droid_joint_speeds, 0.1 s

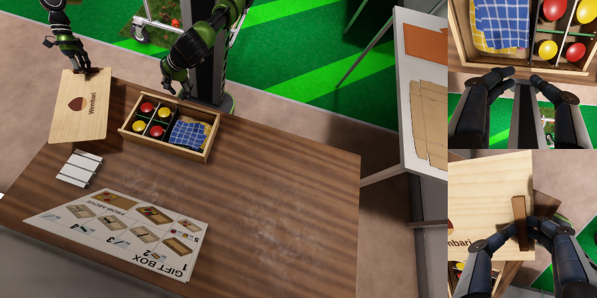R joints 25 -7 95 37 -64 117, 455 -325 138, 5 2 -100, -88 -47 -5, 12, tips 0 -16 145, 12 13 145, -12 13 146. L joints -7 -2 98 39 -89 101, 453 108 186, 0 0 -100, 5 -100 0, 23, tips 0 21 145, 12 -20 147, -12 -20 147. Torso joints 842. Base. Camera 895 403 813, -41 -8 -91, -33 94 7

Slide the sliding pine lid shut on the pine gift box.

[0.15, 0.23, -0.18, 0.14, -0.35, -0.37, 1.00, 0.000, 0.000, 0.000, 0.000, 0.000, 0.000, 0.000, 0.000, 0.000, 0.00, 0.00, 0.00, 0.00, 0.00, 0.00, 0.81, 0.000, 0.000, 0.000, 0.000, 0.000, 0.000, 0.000, 0.000, 0.000, 0.000, 0.000, 0.000, 0.00]
